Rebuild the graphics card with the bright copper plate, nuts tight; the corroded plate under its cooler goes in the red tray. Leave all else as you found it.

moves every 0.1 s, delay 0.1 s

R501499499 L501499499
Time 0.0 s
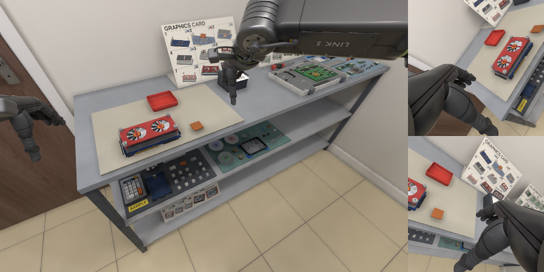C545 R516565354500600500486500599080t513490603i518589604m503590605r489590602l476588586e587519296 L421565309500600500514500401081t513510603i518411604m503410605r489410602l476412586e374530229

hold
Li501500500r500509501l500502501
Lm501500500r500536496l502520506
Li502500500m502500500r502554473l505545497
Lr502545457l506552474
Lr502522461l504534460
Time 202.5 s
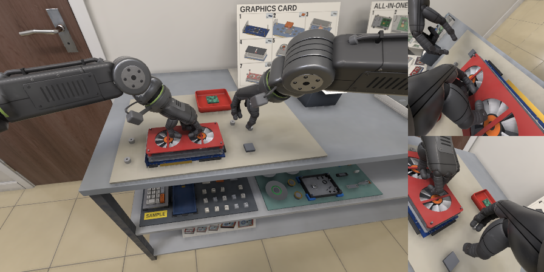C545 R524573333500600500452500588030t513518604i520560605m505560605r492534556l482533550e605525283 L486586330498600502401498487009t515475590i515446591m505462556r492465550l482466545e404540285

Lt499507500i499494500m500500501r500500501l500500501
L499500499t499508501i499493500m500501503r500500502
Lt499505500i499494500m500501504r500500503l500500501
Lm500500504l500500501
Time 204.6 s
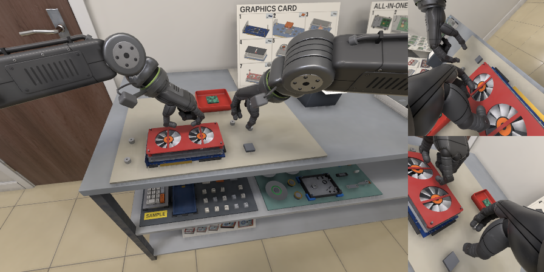C545 R524573333500600500452500588030t513518604i520560605m505560605r492534556l482533550e605525283 L486576330498600502401498487023t514484592i514435594m505463564r492466556l482467550e404536284

Lt500523510i503478508m500456538
Lt500519503i505488502m501452524
Lt498510499i505495500m501469507
Lm501484500
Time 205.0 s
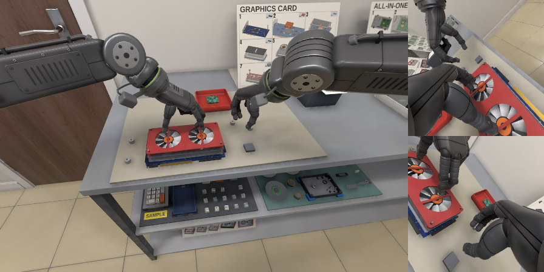C545 R524573333500600500452500588030t513518604i520560605m505560605r492534556l482533550e605525283 L486576330498600502401498487079t514508604i517413605m505420606r492466556l482467550e404536284

Li502498500
L499499500500498500500t500498501i501506501m500503500
R502499502500498500500 L492498500500491500500t500492501i500512501m500512500
R504499505500494500500 L484497501500480500500t500489501i500512501
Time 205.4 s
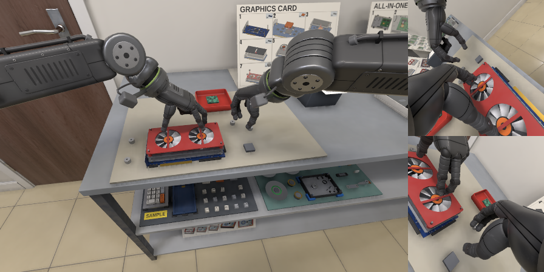C545 R524573333500600500452500588030t513518604i520560605m505560605r492534556l482533550e605525283 L486576330498600502401498487081t513510603i520412605m505412605r492466556l482467550e404536284

R508500511500488500500 L472497503500467499500t500489501i500507499m500512500
R512501517500482500500 L464498504500456499500i500507499m500512500e475478470
R516503522500477500500 L458498505500450499500t500496499i500509499m500512500
R518504525501474500500 L457498505500447499500t500496498i500511500m500511500
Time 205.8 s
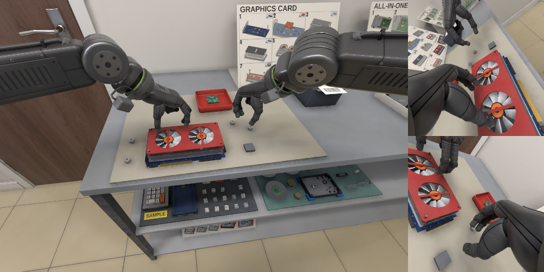C545 R526574337500600499440500580030t513518604i520560605m505560605r492534556l482533550e607528283 L477576332497600501413498451056t513497606i520427605m505430605r492466556l482467550e398532278

R518504525501474500500 L456498505500446499500t500493499i500510500m500505500
R516504524501475500500 L456499505501445499500t500489500i500505500m500504500
R514506521501476500500 L455499505501445499500t500488500i500504500e495483483
R512509517501478500500 L455500505501445499500t500497500m500504499r500500499e499484488
